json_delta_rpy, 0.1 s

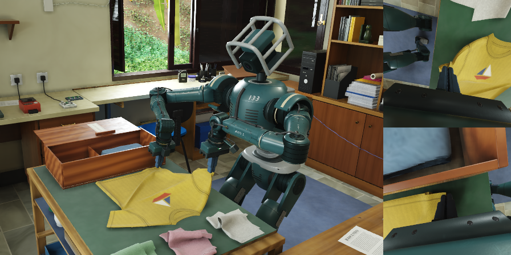R 412 -217 42, 2 -27 -96, -100 0 -2, 2. L 361 98 132, 0 -17 -99, 100 0 0, 2. Base. Camera 1235 1148 764, -56 -76 -32, -81 58 3

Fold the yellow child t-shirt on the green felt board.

{"right": {"position": {"x": 1.1, "y": -0.3, "z": -1.2}, "grip": 0.01}}
